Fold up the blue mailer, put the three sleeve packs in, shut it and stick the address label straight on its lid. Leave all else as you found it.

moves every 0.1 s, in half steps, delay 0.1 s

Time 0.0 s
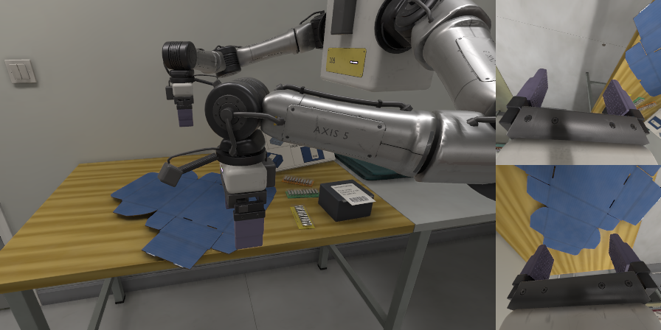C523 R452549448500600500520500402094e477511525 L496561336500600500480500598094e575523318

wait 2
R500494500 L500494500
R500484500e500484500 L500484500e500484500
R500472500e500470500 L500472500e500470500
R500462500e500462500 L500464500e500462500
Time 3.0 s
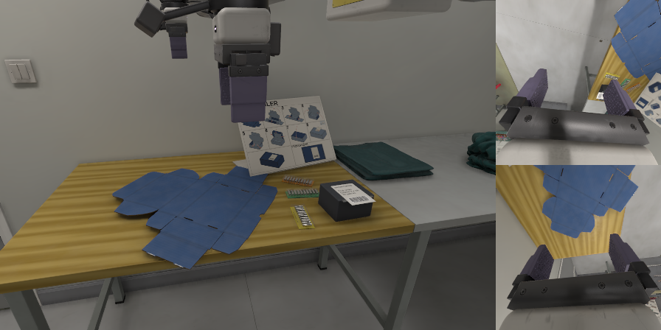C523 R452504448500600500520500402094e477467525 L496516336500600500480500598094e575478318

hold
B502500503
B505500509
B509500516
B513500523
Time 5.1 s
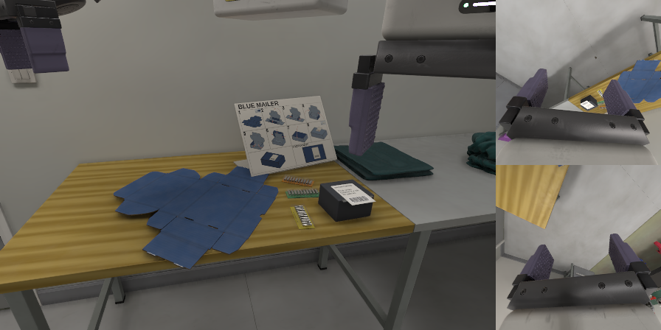C523 R425504342500600500582500443094e393466420 L534516292500600500418500557094e604478331

B545454583
B541453582
B536452580
B531452577
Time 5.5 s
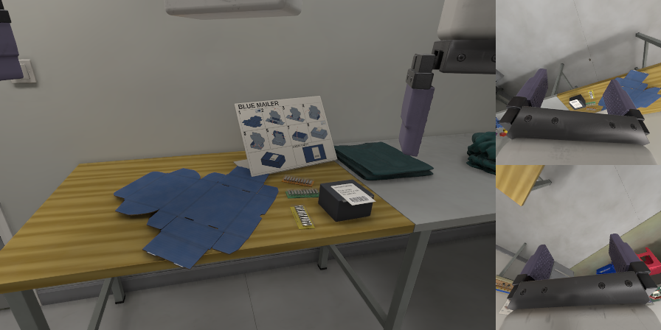C523 R427504317500600500594500465094e377466384 L545516296500600500406500534094e603478351

B528453574
B524455571
B518457567
B514459563
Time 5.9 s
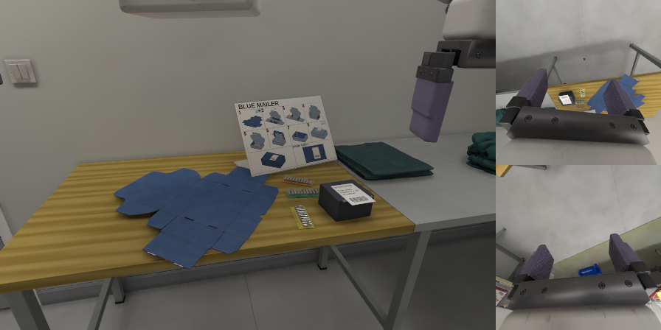C523 R433504302500600500599500487094e369466354 L553516307500600500401500513094e597478374

B512463557
B509467552
B506471547
B505475541
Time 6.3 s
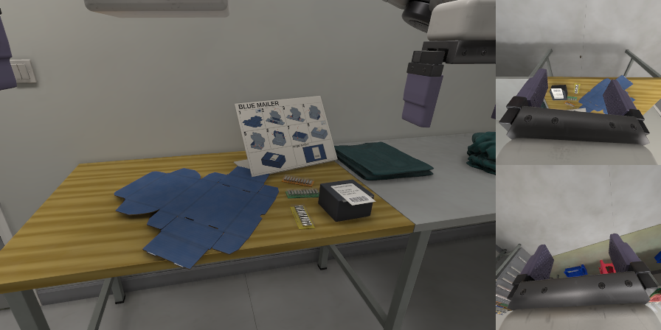C523 R441504296500600500600500504094e368466335 L558516321500600500400500496094e589478395

B503480534
B501484528
B501488521
B501491514
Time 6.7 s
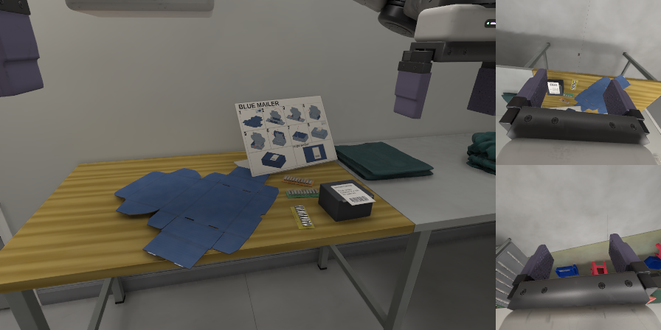C523 R446504294500600500599500514094e370466324 L560516332500600500401500486094e583478408

B500495508
hold
hold
hold
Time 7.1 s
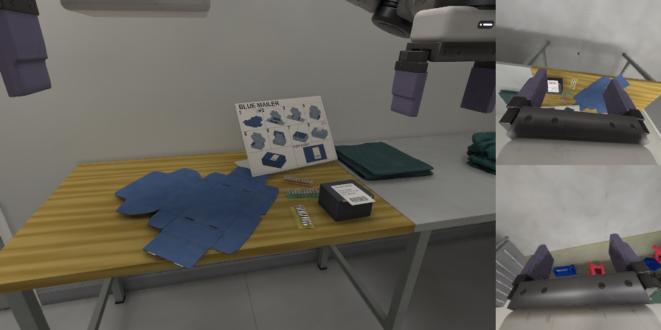C523 R447504294500600500599500516094e371466322 L560516334500600500401500483094e581478412

hold
hold
hold
hold
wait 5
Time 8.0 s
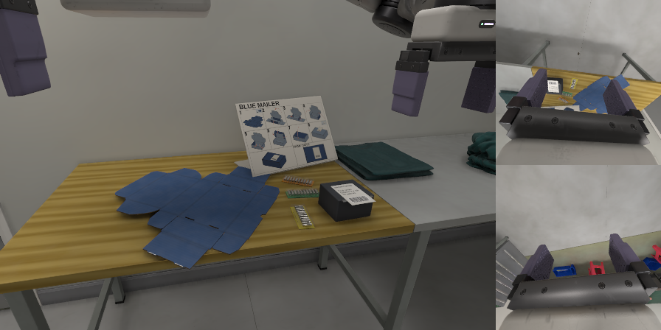C523 R447504294500600500599500516094e371466322 L560516333500600500401500484094e581478412

hold
hold
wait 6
R497522527500474500460 L487518525500512500460
R493544552500448500460 L476536548500524500460
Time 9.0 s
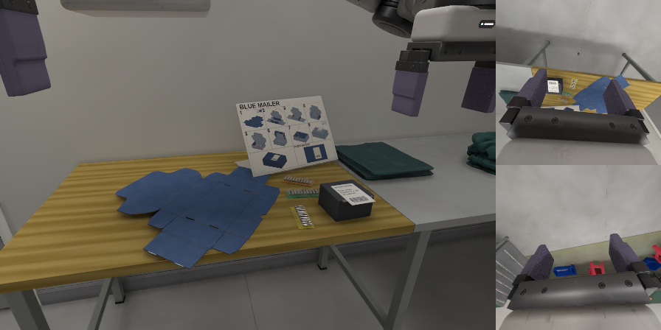C523 R447504294500600500598500519094e371466322 L560517334500600500401500485094e581478412

R492556566500438500460 L469546564500530500460
R494554565500436500500 L466546563500534500500
R494552562500436500500 L467546565500534500460
R492554566501436501460 L466548566500534500460
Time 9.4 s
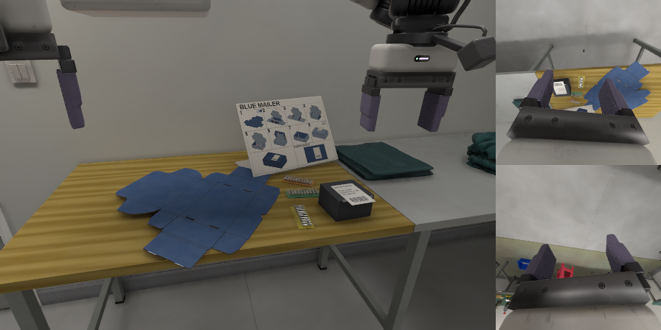C523 R446516308500600499579500562080e366472324 L553527347500600500400500509072e584477422

R494554565500438500460 L466548566501534501460
R493554563500438500460e487516509 L467546565501534501460
R493554563500436500460e491514508 L467548565500532500460
R493552563503436500460e494516508 L467548565500532500460
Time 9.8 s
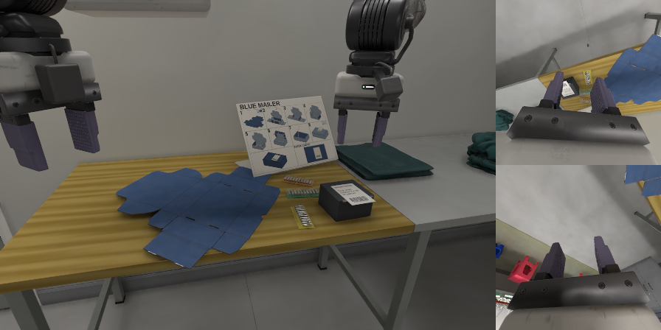C523 R444528322500600499541501591046e363477327 L546537362500600500406500534042e585474430

R494554565503438500460 L466548566500534500462
R494554562500438500500 L466546566500534500500
R494552565500436500500 L466546566500534500500
R494552565500436500500 L467548565500534500500
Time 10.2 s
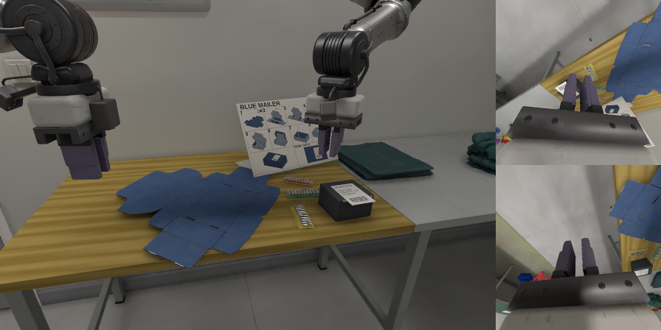C523 R443540336500600500493500600010e362481329 L538548377500600500418500557006e586473436

R493554563500436500500 L467548565501532501500
R493554563500436500500 L467546565501532501500
R493554563500438500500 L466546566500534500500
R493552563500438500500e520514504 L466548566500534500500
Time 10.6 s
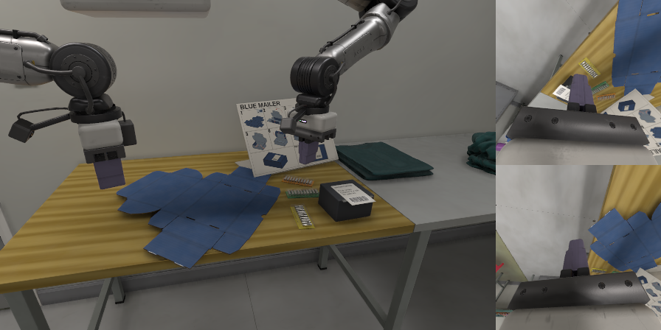C523 R441552350500600500447500585000e364485331 L531558391500600500435500576000e584475440

R494552565500436500500e525514504 L466548566500534500500
R495552563500436500500e529516506 L467548565500532500500
R494554565500438500500 L466548566500532500500
R493554563501438501500 L466546566500534500500
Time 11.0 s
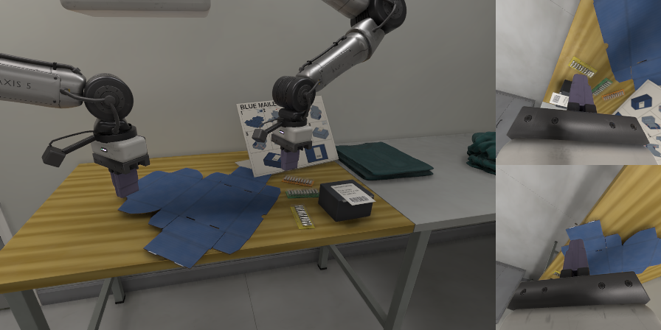C523 R440564365500600500413500550000e369489332 L523569405500600500456500590000e581480445

R493554563501436501500 L466546566500534500500
R493552563500436500500 L467548565500534500500
R493552563500436500500e530532521 L468548566500534500500
R493552563501438499500e509550537 L466546566500532500500
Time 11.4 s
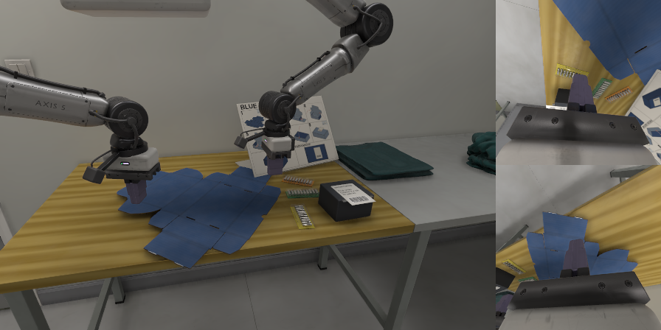C523 R438575379500600500400500503000e377494335 L516580420500600500481500598000e577487450

R493554563501438499500e495562551 L466546566500532500500
R491554565500436500500e491564559 L466548566500534500500
R494552565500436500500e500556557 L467548565500534500500
R494552565500436500500e503550554 L467546565500532500500
